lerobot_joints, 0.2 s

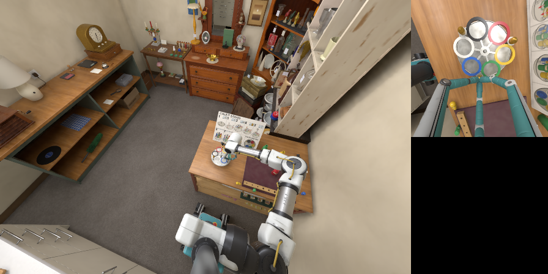R joints 93 15 -116 94 91 -65 118, 564 18 910, 0 0 -100, 76 -64 0, 1, tips 0 -7 199, 5 3 200, -6 4 200. Torso joints 459. Base. Camera 46 21 1971, 51 20 -84, 37 -93 0
{"j1.pos": 93.1, "j2.pos": 15.3, "j3.pos": -115.8, "j4.pos": 94.5, "j5.pos": 91.0, "j6.pos": -65.0, "j7.pos": 118.5, "grip.pos": 1, "thumb_x.pos": 0.0, "thumb_y.pos": -7.4, "thumb_z.pos": 199.3, "index_x.pos": 5.3, "index_y.pos": 3.3, "index_z.pos": 199.7, "middle_x.pos": -6.0, "middle_y.pos": 3.5, "middle_z.pos": 199.7, "t1.pos": 458.7, "forward.pos": 0.0, "left.pos": 0.0, "turn_left.pos": 0.0}

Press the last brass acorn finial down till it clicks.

{"j1.pos": 93.1, "j2.pos": 15.3, "j3.pos": -115.9, "j4.pos": 94.4, "j5.pos": 90.9, "j6.pos": -64.9, "j7.pos": 118.5, "grip.pos": 0, "thumb_x.pos": 0.0, "thumb_y.pos": -3.8, "thumb_z.pos": 198.6, "index_x.pos": 1.1, "index_y.pos": 0.7, "index_z.pos": 198.1, "middle_x.pos": -1.7, "middle_y.pos": 0.9, "middle_z.pos": 198.1, "t1.pos": 458.7, "forward.pos": 0.0, "left.pos": 0.2, "turn_left.pos": 0.0}
